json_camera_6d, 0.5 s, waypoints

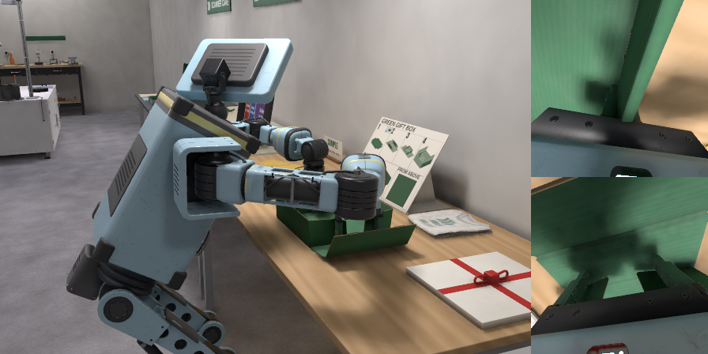R 268 179 1475, 2 96 28, -95 10 -29, 110. L 165 110 1763, 1 96 28, -33 -27 91, 9. Base. Camera 1404, -1 -96 -27
{"right": {"position": [0.268, 0.179, 1.475], "rotation": [0.306, 0.261, -0.915, -0.952, 0.100, -0.289], "gripper": 0.110}, "left": {"position": [0.165, 0.110, 1.763], "rotation": [-0.944, 0.100, -0.315, -0.330, -0.267, 0.905], "gripper": 0.009}, "base": [0.000, 0.000, 0.000]}

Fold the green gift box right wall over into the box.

{"right": {"position": [0.256, 0.169, 1.512], "rotation": [0.306, 0.261, -0.915, -0.952, 0.099, -0.290], "gripper": 0.110}, "left": {"position": [0.164, 0.119, 1.766], "rotation": [-0.944, 0.098, -0.315, -0.329, -0.306, 0.893], "gripper": 0.001}, "base": [0.000, 0.000, 0.000]}
